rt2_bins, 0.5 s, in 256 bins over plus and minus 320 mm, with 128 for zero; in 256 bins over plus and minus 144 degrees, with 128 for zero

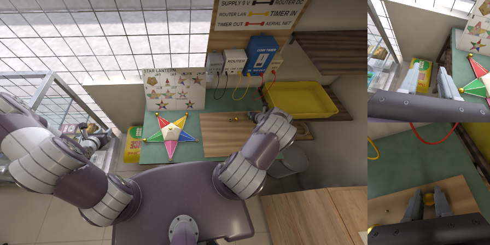R 496 -584 29, 70 -15 -69, -21 -98 0, 25. L 418 343 200, 78 -7 -62, -9 -100 0, 40. Base. Camera 9 -12 886, 50 -8 -86, -16 -99 0

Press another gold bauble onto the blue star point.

0 128 129 134 128 128 128 203 128 128 128 128 128 128 147 128 128 128
